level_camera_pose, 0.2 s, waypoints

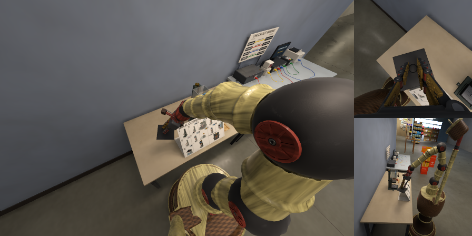R -74 657 378, -45 88 12, 25 0 97, 24. Base. Camera 1721, 0 81 58, 100 0 0
R481664344455588512525500597024 B500500500

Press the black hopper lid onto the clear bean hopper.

R489654354457588518540500592000
